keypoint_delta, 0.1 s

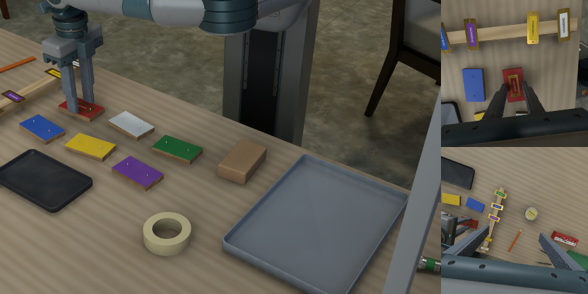R -535 476 1156, 0 100 0, -92 0 39, 128. L -283 708 1122, 0 100 0, 52 0 85, 39. Camera 733, 2 59 81, 100 -3 0

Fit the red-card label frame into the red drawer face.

R500500500500500500500500500 L500486501510500516489500482
